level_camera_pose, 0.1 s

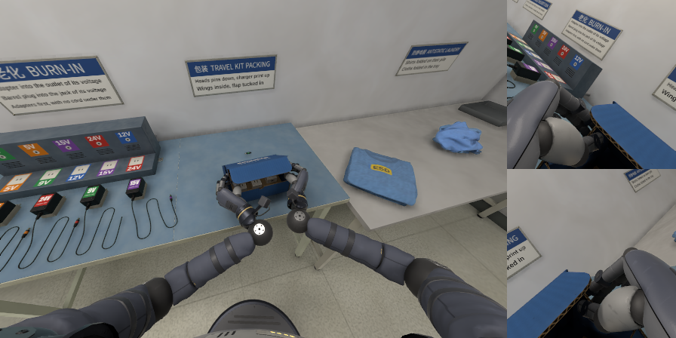R 123 464 467, -49 13 86, 81 -30 50, 0, tips 18 42 124, 23 58 128, 5 52 125, -12 52 120, -28 49 109. L -86 464 405, -5 13 99, 96 29 1, 0, tips 15 -41 123, 19 -58 126, 4 -52 125, -12 -46 120, -28 -50 109. Head 1 46. Camera 587, 0 72 70, 100 0 0
R531616367451513586581470550000t500500500i500500500m500500500r500500500l500500500 L479616351495513599596529501000t500500500i500500500m500500500r500500500l500500500 E500500

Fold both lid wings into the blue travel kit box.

R529616367450514585580470552000t496507497i498490497m500499500 L479616352496514599595530499000t494486493i500522491m500503499l500499500
